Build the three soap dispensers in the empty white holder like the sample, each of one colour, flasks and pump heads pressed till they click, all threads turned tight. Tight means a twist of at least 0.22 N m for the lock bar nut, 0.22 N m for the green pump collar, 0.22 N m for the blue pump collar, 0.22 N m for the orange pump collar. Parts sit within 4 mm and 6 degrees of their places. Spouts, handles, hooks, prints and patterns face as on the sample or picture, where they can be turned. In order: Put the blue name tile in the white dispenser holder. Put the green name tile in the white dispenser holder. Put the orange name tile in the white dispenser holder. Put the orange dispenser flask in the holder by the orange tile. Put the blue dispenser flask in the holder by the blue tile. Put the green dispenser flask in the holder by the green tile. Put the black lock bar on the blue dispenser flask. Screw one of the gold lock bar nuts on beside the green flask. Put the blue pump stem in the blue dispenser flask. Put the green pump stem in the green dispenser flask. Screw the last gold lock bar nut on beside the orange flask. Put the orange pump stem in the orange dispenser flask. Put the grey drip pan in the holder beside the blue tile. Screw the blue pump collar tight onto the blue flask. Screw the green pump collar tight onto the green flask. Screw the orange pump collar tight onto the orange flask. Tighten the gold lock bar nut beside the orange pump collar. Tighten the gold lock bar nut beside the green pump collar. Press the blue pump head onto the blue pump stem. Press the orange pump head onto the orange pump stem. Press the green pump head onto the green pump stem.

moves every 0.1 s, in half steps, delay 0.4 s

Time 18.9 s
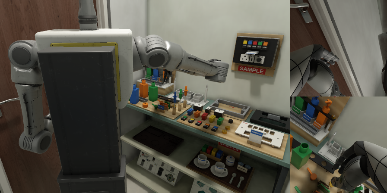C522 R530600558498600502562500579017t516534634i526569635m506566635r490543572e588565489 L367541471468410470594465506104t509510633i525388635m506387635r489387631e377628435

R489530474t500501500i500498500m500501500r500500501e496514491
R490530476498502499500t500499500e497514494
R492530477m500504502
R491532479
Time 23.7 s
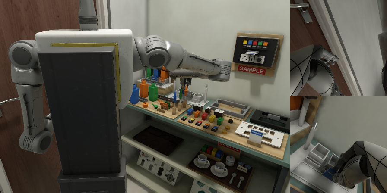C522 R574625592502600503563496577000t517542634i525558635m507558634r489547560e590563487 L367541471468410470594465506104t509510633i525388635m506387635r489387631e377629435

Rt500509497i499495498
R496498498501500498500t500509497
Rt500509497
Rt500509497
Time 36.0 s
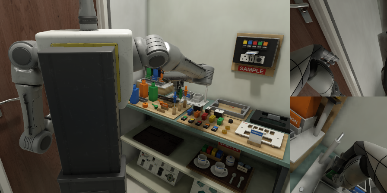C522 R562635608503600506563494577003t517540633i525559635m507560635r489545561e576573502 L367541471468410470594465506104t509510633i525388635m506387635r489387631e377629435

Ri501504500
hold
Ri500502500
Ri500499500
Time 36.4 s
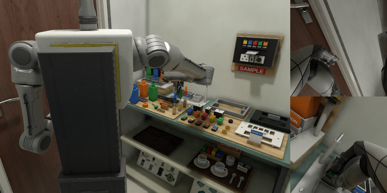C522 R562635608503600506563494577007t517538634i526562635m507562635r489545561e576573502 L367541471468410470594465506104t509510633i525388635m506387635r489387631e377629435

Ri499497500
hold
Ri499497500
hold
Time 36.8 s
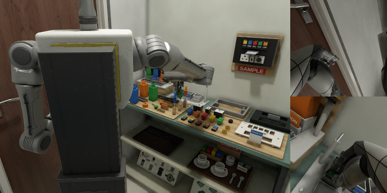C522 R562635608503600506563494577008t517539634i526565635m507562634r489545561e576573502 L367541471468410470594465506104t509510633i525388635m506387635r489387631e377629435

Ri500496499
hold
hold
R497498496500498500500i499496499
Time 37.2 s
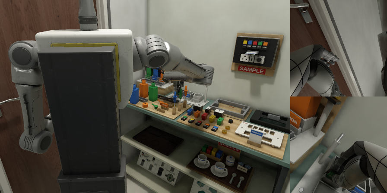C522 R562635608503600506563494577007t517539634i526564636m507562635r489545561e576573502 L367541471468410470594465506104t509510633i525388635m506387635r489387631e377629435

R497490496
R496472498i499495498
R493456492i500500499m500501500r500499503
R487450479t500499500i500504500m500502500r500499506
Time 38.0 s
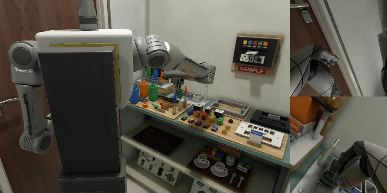C522 R561627606503600506562494578006t517539634i526561634m507563635r489545564e579570501 L367541471468410470594465506104t509510633i525388635m506387635r489387631e377629435

R446498404495498502500
R446500404r500500501
R446500404495498502500
R447500402e512504470
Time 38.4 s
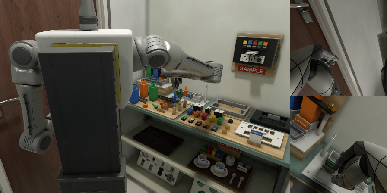C522 R554623592502600505562495578011t516537634i525564635m507564635r489543570e584568494 L367540471468410470594465506104t509510633i525388635m506387635r489387631e377629435

R448502403496498503500e508506473
R448510408496498503500e503516474
R459520425
R473528453496500500500
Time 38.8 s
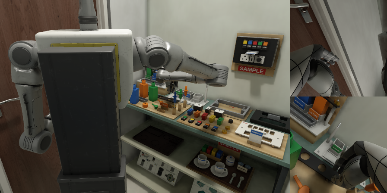C522 R543623571501600503561497579011t516537635i525564636m507564636r489543571e588569486 L367541471468410470594465506104t509510633i525388635m506387635r489387631e377629435

R485526478
R493512492
R497500496499500502500
hold
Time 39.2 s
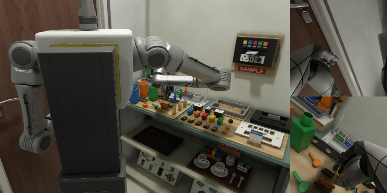C522 R534626553500600502560498580011t516537635i525564635m507564636r489543571e590572479 L367541471468410470594465506104t509510633i525388635m506387635r489387631e377629435

hold
R498508499500504500500
R497516501500506500500
R497522501500506500500
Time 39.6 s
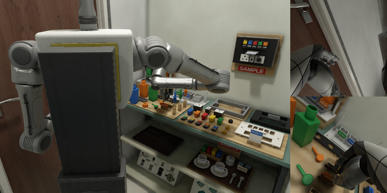C522 R533629552500600500560500580011t516537635i525564635m507564636r489543571e589574478 L367541471468410470594465506104t509510633i525388635m506387635r489387631e377629435

R498522499t500503500i500498500m500498500
R499520497501502498500t501506500i500495500m500494500
R497518496i500495500
Rt501505500i500494500m500494500
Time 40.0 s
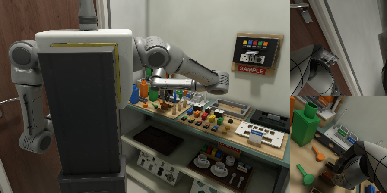C522 R532632552500600500562500578011t516537635i525564635m507564636r489543571e588576479 L367541471468410470594465506104t509510633i525388635m506387635r489387631e377629435

R498502499t500501499i500497499m499499499
Rt501506498m499497498r500500499
Rt501511496i499497498m499496497r500500497
R499496497t501513495i499496498m500495497
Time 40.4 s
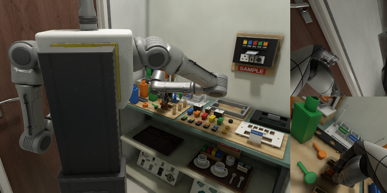C522 R532636552500600500563500577002t517541635i526560636m507559636r489543571e586579478 L367541471468410470594465506104t509510633i525388635m506387635r489387631e377629435

R499486497t501512496m500495498r500500497
R498476499t501511496i499495498r500500497
R498470499t501511497r500500497e506482510
R499464497t501511496r500500497
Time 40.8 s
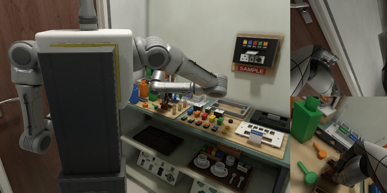C522 R532636552500600500563500577000t517542634i526559635m507558635r489543569e586579478 L367541471468410470594465506104t509510633i525388635m506387635r489387631e377629435

R499452497t501511496r500501497
R502436501t501511496r500501497
R509418505t500510496r500501497
R517406507501500498500t500510496e520444513
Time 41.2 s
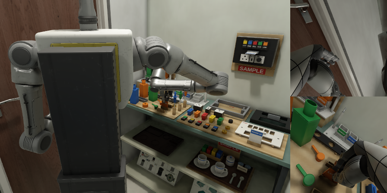C522 R533632552500600500563499577000t517543634i526559635m507559635r489543566e587577479 L367541471468410470594465506104t509510633i525388635m506387635r489387631e377629435

R529404514t500510496r500501498e525430509
R542408519t500511496
R558422527501500498500t500511497r500502499
R572436535t500511497
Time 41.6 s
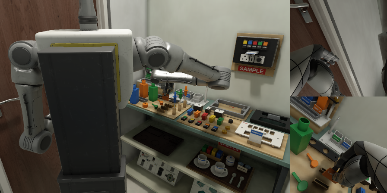C522 R534617553500600501563499577000t517543634i526559635m507558635r489545562e590571481 L367541471468410470594465506104t509510633i525388635m506387635r489387631e377629435

R583456541t500511497
R588470544503500499500t500511496
R591486543t500510496
R592498544504500497500t500510496e508474482
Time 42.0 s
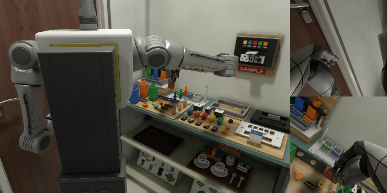C522 R545599559501600501563498577000t517543634i526559635m507558635r489546560e595555480 L367541471468410470594465506104t509510633i525388635m506387635r489387631e377629435

R592514544t500510496e505488487
R588526544504498497500t500510497e501506494
R581544540t500510497e497524501
R572560535504500497500t500510497e493536508
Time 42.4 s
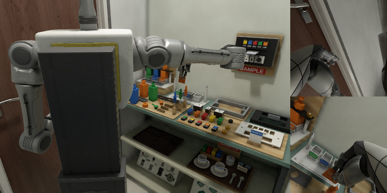C522 R564594569501600502563498577000t517543634i526559635m507558635r489547560e599545475 L367541471468410470594465506104t509510633i525388635m506387635r489387631e377629435

R558578527t500511496e491546509
R542590519504500497500t500511496
R526594510t500510496
R515592506502500496500t500510497i498494498
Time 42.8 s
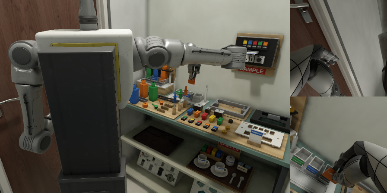C522 R583601579502600503563497578000t517543634i526559635m507558635r489547560e599544474 L367541471468410470594465506104t509510633i525388635m506387635r489387631e377629435

R504574500502500496500t500510497
R499556497t500510497
R497530496t500511496
Rt500511496
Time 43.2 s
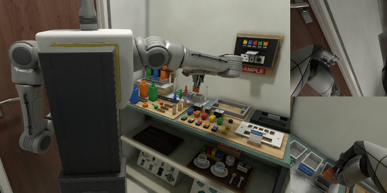C522 R592620583502600504563495578000t517543634i526559635m507558635r489547560e597555475 L367540471468410470594465506104t509510633i525388635m506387635r489387631e377629435

Rt500511496
R496498498t500510496
Rt500510497
Rt500510497
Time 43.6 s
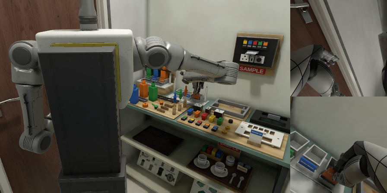C522 R593630583504600504562494578000t517543634i525559635m507558635r489547560e595563475 L367541471468410470594465506104t509510633i525388635m506387635r489387631e377629435

R499498497501498498500t500510497
R499500497501494498500t500511496i499495498
R497504496501494498500t499511496
R497512496t499511496
R499518497t499510497
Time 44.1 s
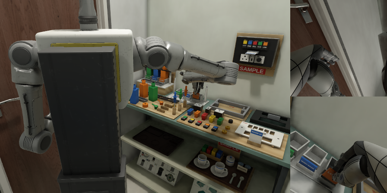C522 R592630583504600505562494578000t517543634i525559635m507558635r489547560e595563475 L367541471468410470594465506104t509510633i525388635m506387635r489387631e377629435

R498518499t499510497
R496512498t499510496
Rt499510496
Rt499510496
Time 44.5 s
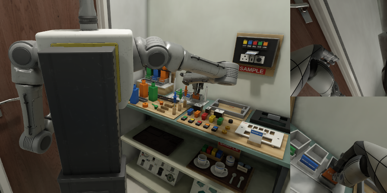C522 R592632583505600505560493580000t517543634i525559635m507558635r489547560e594565475 L367541471468410470594465506104t509510633i525388635m506387635r489387631e377629435

R499498497t499510496
Rt499510497
Rt499505499i500497499m500497499
Rt500501500i500501500m500500501
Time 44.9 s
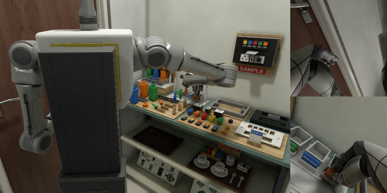C522 R592635583505600505560493580000t517543634i525559635m507558635r489547560e594566475 L367541471468410470594465506104t509510633i525388635m506387635r489387631e377629435

R498496499t500500499m500501500
Rt500500499
Rt500500499i500502500m500501499
Rt500499500i500502500m500502500
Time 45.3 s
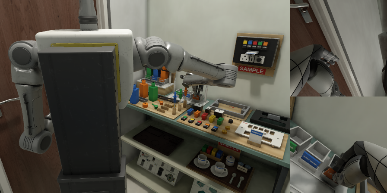C522 R592635583505600505560493580000t517542634i525559635m507558635r489547560e594566475 L367541471468410470594465506104t509510633i525388635m506387635r489387631e377629435

Rt499496500i500505500m500504500
Rt499497500i500505500
Rt500498500i500503500
Ri500500501
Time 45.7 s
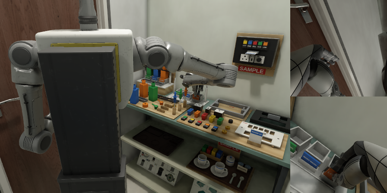C522 R592635583505600505560493580003t517541634i525560635m507560635r489547560e594566475 L367541471468410470594465506104t509510633i525388635m506387635r489387631e377629435

Ri500499500
Rm500501500
hold
Rm500502500r500499502
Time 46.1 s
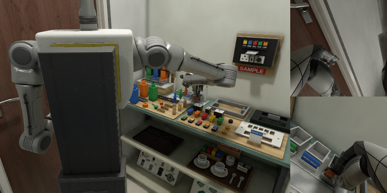C522 R592635583505600505560493580010t516538634i525565635m507563635r489547560e594566475 L367541471468410470594465506104t509510633i525388635m506387635r489387631e377629435

hold
Rm500501500
R499488497
R499472497
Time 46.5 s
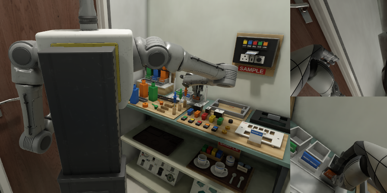C522 R592635583505600505560493580010t516538634i525564635m507563635r489547560e594566475 L367541471468410470594465506104t509510633i525388635m506387635r489387631e377629435

R491456500498494499500t499495500i500505500m500504500r500499504
R476446503498484499500t499492500i500508500m500508500r500499506e512458502
R454446509498474499500t498489500i500511500m500511500r500498507
R431454517497468501500t498488500i500511500m500511500r500499505
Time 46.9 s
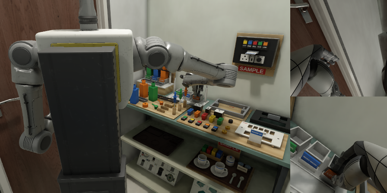C522 R592634583505600505560493580010t516538634i525564635m507565635r489546562e594566475 L367541471468410470594465506104t509510633i525388635m506387635r489387631e377629435

R416464520497466501500t498488500i500512500m500511500r500499503
R406470521497466501500t498488500i500511500m500511500
R403476522497464501500t498489500i500511500m500511500r500500501
R404476520497464501500
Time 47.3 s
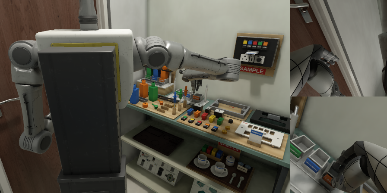C522 R586623585505600505548494588028t515529634i525573635m507574635r489544569e596557476 L367541471468410470594465506104t509510633i525388635m506387635r489387631e377629435

R406476521497464501500
R404476520497464501500e482496545
R404474520497464501500e481494547
R404476520497464501500e477496549
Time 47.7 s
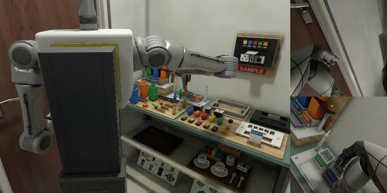C522 R568618589504600504527496596053t513516634i525585635m507586635r489543571e595557481 L367541471468410470594465506104t509510633i525388635m506387635r489387631e377629435

R403476522499464502500
R405474523499464502500
R406476521499464502500
R406476521499464502500
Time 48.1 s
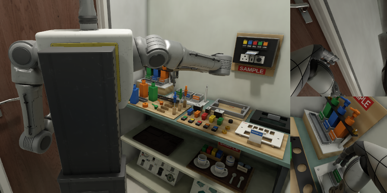C522 R545613594503600502496498600061t512512634i525589635m507590635r489544571e589556493 L367541471468410470594465506104t509510633i525388635m506387635r489387631e377629435

R404476520497464501500
R403474522499464502500
R407480520499466502500
R412488518499468502500
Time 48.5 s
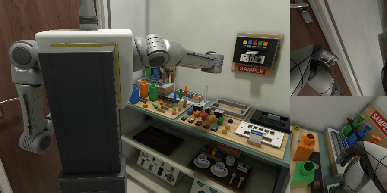C522 R527609598502600502473499596061t512512634i525589635m507590635r489544571e585556501 L367541471468410470594465506104t509510633i525388635m506387635r489387631e377629435

R431502514499474502500
R454516509499480502500
R477516504499488502500
hold
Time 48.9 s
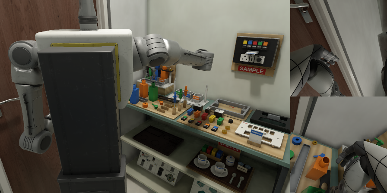C522 R507604603502600500448500586061t512512634i525589635m507590635r489544571e575556513 L367541471468410470593465506104t509510633i525388635m506387635r489387631e377629435

hold
hold
hold
hold
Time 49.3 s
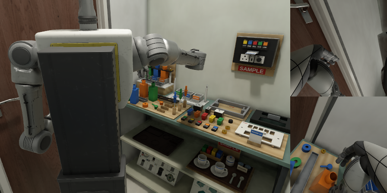C522 R496607606501600499435501576061t512512634i525589635m507590635r489544571e568557519 L367541471468410470593465506104t509510633i525388635m506387635r489387631e377629435

hold
hold
hold
hold
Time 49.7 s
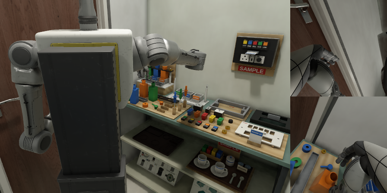C522 R496607606500600499435501576061t512512634i525589635m507590635r489544571e568557519 L367541471468410470594465506104t509510633i525388635m506387635r489387631e377629435

hold
R500510500502500501500
R500522500
R501532498
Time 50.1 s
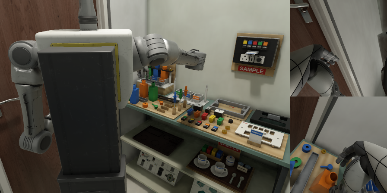C522 R496607606500600499435501576061t512512634i525589635m507590635r489544571e568557519 L367541471468410470594465506104t509510633i525388635m506387635r489387631e377629435

R501538498
R501542498
R499540497t500503500i500498500m500498500
R496536498t501506500i500494500m500495500
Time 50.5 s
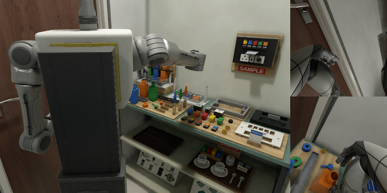C522 R496610606500600500435500576061t512512634i525589635m507590635r489544571e568559518 L367541471468410470594465506104t509510633i525388635m506387635r489387631e377629435

R498528499
R499516497t501505500i500495500m500495500
Rt501504500i500496500m500495500
Ri500496500m500495500
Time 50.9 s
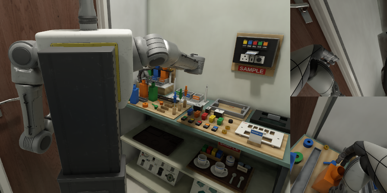C522 R496620606500600500435500576059t513513634i525588635m507589635r489544571e567564517 L367541471468410470594465506104t509510633i525388635m506387635r489387631e377629435

Rt500503500i500496500m500495500
Rt500501500i500501500m499500500
Rt501512499i500496500m499496499r500500498
R498494499500502500500t502524495i499490499m499490497r500500497
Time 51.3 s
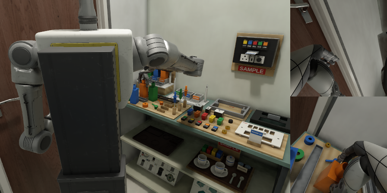C522 R496623606500600500435500576047t513519634i525583635m507583635r489544571e566566517 L367541471468410470594465506104t509510633i525388635m506387635r489387631e377629435

R499476497500506500500t503531491i499485497m500485495r500500497e503486504
R501452498501510498500t502529492i499485497r500500497
R506428497501516498500t502530491i498482496m500483495r500500497
R512412495500524500500t502530491r500500497
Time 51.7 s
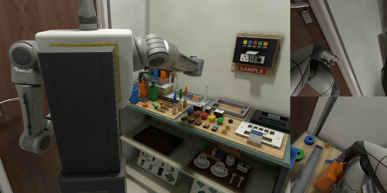C522 R496623606500600500435500576045t514520634i525581635m506581635r489544571e566566517 L367541471468410470594465506104t509510633i525388635m506387635r489387631e377629435

R524402493500528500500t502530491i498483496r500501497
R537402491500530500500t502531491r500501497
R557412488500532500500t502531491r500501497
R572426485500532500500t502531491r500501497
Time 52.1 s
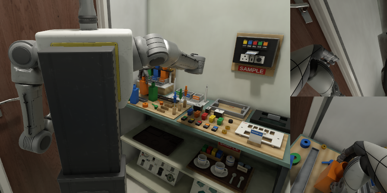C522 R498612606500600500443500582042t514522634i526580635m507581635r489544566e569560517 L367541471468410470594465506104t509510633i525388635m506387635r489387631e377628434

R587448484500530500500t502531491
R596464482500532500500t502531491r500501498
R602480481500532500500t502531491r500501499e541472454
R602492481498532499500t502531491e538476452
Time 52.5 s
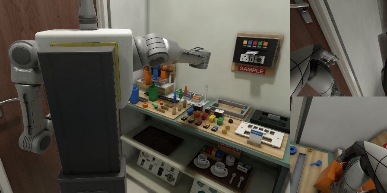C522 R506594605500600501462499592042t514522634i526580635m507580635r489545563e574553515 L367541471468410470594465506104t509510633i525388635m506387635r489387631e377628434

R602504481498530499500t502531491e532484454
R602512481500530500500t502531491e531488451
R602516481500532500500t502531491e527490455
R602518481500532500500t502531491e523492458
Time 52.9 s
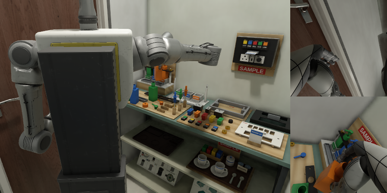C522 R526586602500600501485499599042t514522634i526580635m507580635r489546560e584546505 L367541471468410470594465506104t509510633i525388635m506387635r489387631e377629434

R601520482501532498500t502531491e519494460
R599520482499532497500t502531491e516492467
R599520482498532499500t502531491
R599522482500532500500t502531491
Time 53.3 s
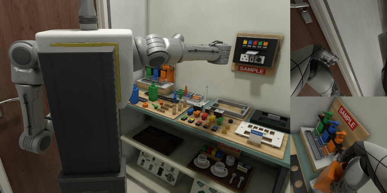C522 R549588598499600501508499600042t514522634i526580635m507580635r489546560e591543494 L367541471468410470594465506104t509510633i525388635m506387635r489387631e377629434

R599524482501532498500t502531491
R596530480501530498500t502531491
R585542483501530498500t502531491
R571552487499528497500t502531491
